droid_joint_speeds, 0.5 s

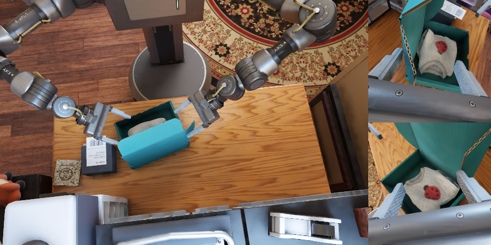R joints 96 57 -97 114 -31 11 -96, 569 -170 193, 30 77 -57, 94 -35 1, 90. L joints 111 36 -122 114 -10 0 -82, 569 48 195, 28 -78 -56, -94 -34 -1, 90. Torso joints 629. Base. Camera 862 39 1160, -29 1 -96, 12 99 -3

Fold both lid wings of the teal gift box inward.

[0.05, 0.13, 0.03, 0.12, -0.05, 0.05, 0.03, 0.27, 0.15, 0.17, 0.00, 0.15, -0.09, 0.06, 0.03, 0.34, 0.000, 0.000, 0.000, 0.000]
